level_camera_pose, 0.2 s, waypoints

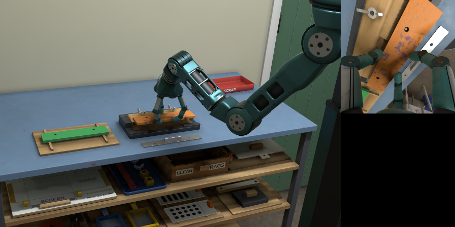R 32 708 1470, -2 100 4, 40 5 -92, 59, tips 0 -44 152, 30 17 151, -30 17 151. Base. Camera 772, 3 43 90, 100 -7 0
R508677617498600504540505408059t500500500i500500500m500500500 B500500500

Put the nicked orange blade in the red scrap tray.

R508671618498600504540505408044t500518496i488493496m512493496
